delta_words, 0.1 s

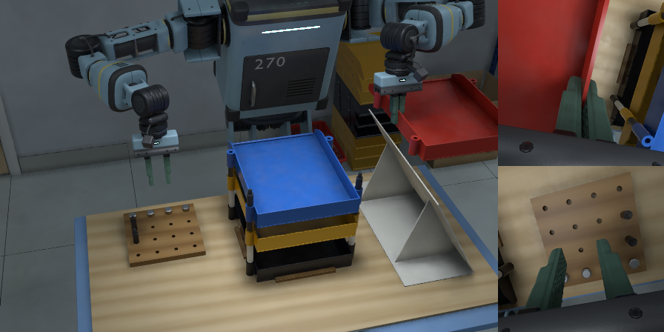R -228 1027 1297, 6 96 -26, -98 0 -21, 32. L 377 903 1388, 6 97 -25, -97 0 -23, 3. Base. Camera 1240, 0 60 80, 100 0 0

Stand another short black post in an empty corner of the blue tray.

R left 44 down 30 away 6 cw 3 L up 1 tipright 1 close 2 B500500500
